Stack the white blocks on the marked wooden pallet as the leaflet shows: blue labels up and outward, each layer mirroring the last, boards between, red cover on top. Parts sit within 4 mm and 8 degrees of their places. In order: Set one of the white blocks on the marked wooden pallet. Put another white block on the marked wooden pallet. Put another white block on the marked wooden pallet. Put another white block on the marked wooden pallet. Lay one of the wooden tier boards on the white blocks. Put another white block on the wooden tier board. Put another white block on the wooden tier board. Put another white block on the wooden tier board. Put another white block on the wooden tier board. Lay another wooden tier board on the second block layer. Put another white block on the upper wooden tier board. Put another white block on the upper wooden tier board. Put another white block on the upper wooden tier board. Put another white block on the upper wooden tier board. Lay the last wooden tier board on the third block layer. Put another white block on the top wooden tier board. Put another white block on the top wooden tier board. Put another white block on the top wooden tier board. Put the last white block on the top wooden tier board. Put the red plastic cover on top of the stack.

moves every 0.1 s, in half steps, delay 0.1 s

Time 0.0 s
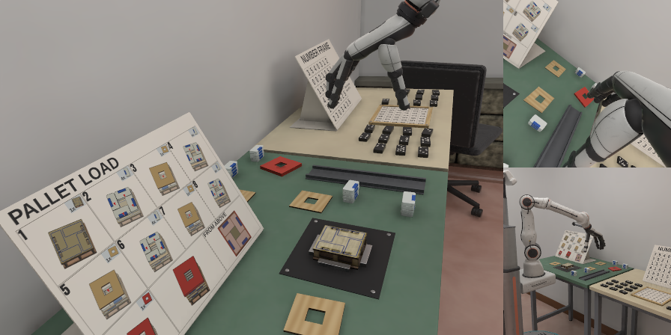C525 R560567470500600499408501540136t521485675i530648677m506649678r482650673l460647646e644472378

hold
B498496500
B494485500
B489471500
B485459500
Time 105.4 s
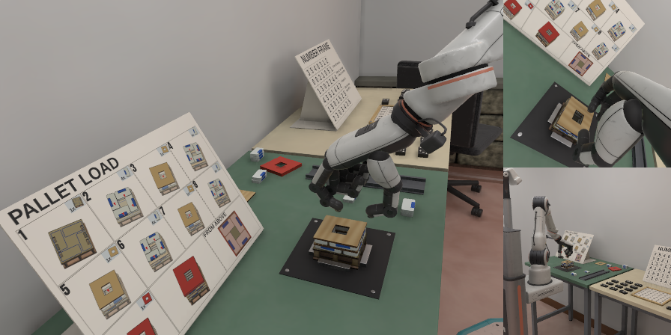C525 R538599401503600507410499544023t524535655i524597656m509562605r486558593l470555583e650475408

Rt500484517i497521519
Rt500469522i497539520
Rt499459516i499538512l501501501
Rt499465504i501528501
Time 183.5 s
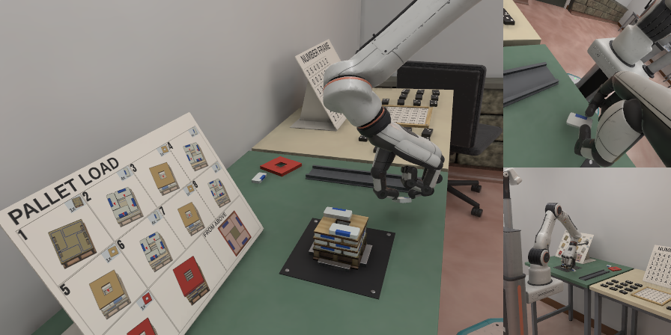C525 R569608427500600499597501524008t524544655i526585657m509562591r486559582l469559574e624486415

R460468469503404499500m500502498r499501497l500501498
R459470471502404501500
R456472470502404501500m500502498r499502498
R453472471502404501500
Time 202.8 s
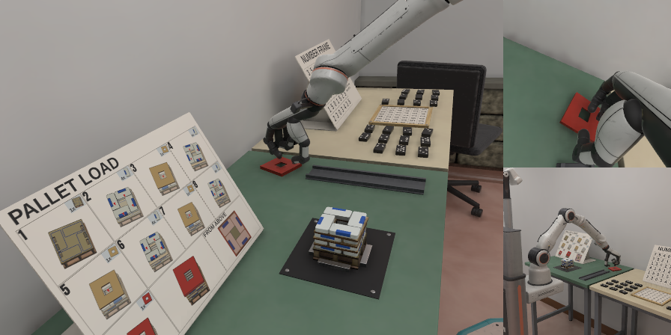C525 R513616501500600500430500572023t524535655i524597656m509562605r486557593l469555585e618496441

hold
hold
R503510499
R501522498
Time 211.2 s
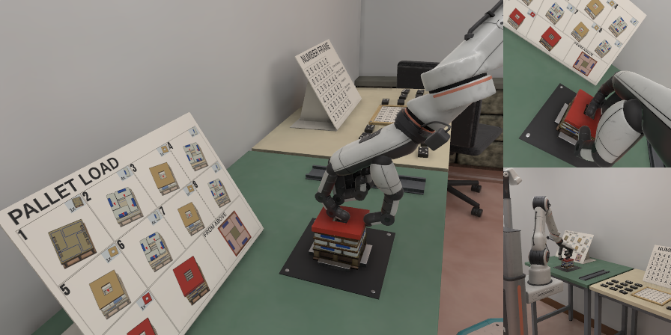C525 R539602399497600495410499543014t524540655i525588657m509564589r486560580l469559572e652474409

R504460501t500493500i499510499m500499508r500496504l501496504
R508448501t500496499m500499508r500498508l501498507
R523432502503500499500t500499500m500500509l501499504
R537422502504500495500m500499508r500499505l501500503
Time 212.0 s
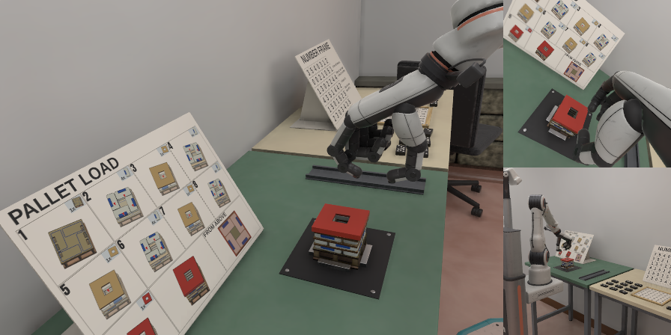C525 R548580400498600499410499544023t524536655i524598656m509562604r486557590l469556581e672472413

Rl501500502
Rr500501502l501500502
Rl500500502
Rl500499502
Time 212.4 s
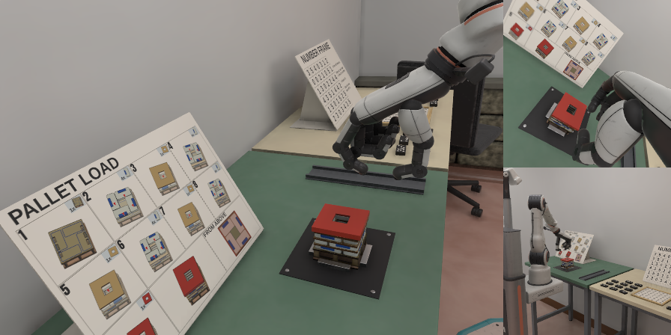C525 R549580400499600499410500544023t524536655i524598656m509562605r486557593l470556583e672472413

hold
hold
hold
hold
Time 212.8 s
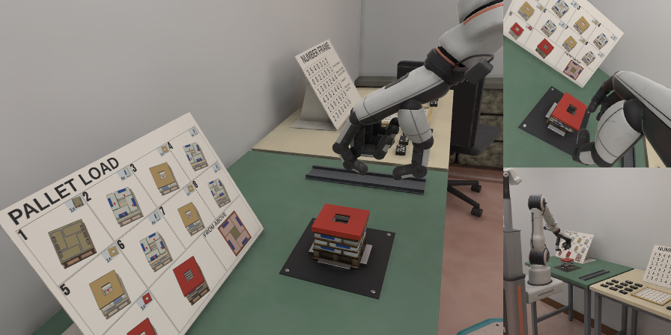C525 R549580400500600499410500544023t524536655i524598656m509562605r486557594l470555585e672472413

hold
hold
hold
hold
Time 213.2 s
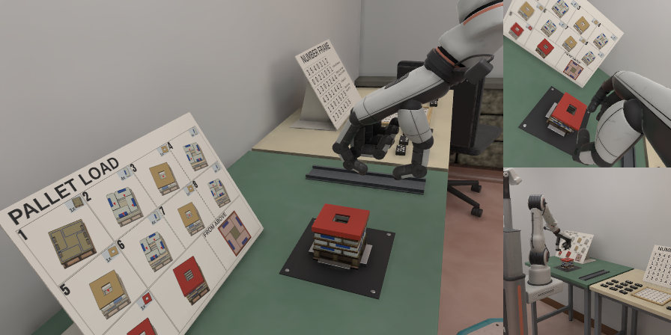C525 R549580400500600499410500544023t524536655i524598656m509562605r486557594l470555585e672472413

done
